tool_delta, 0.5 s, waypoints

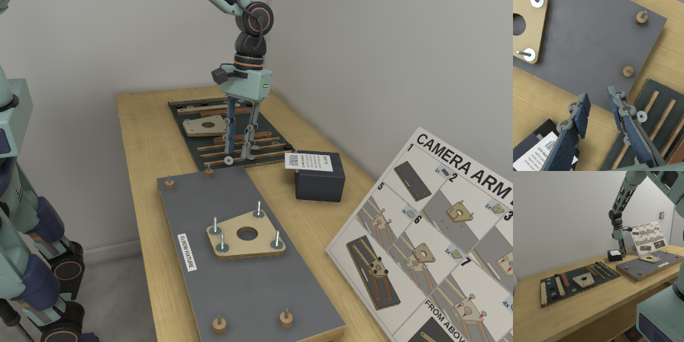R -22 420 768, -9 98 -16, -88 0 48, 31. Base. Camera 541, 3 53 85, 100 -5 0

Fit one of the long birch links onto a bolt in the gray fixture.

R370643476496487527500 B500500500
